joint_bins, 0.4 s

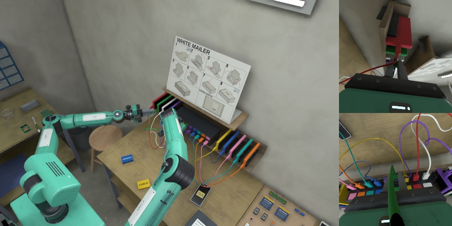R joints 123 2 -126 69 -71 59 -120, 757 24 271, 47 0 -88, -1 100 0, 15. L joints 76 60 -80 98 -35 -3 28, 760 262 270, 82 -57 0, 0 0 100, 11. Torso joints 531. Base. Camera 72 -541 1256, 52 50 -69, 69 -73 -1

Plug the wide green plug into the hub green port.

124 126 130 116 130 132 119 0 128 128 128 128 128 128 128 0 128 128 128 128
